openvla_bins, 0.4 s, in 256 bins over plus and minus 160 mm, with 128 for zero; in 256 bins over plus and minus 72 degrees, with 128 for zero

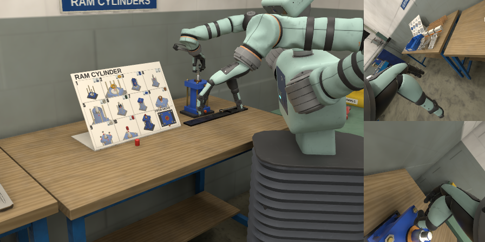R 81 -232 1842, -1 95 32, 62 -25 74, 12, tips 14 22 91, 14 57 92, 5 36 62. L 90 -28 895, -1 94 33, 96 -7 25, 81, tips 13 10 103, 18 -89 104, 3 -90 105. Base. Camera 576, 1 -94 -33

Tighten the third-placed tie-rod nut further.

128 131 129 128 123 126 38 128 128 128 128 128 128 128 128 128 128 128 128 128 128 128 255 128 128 128 128 128 128 128 128 128 128 128 128
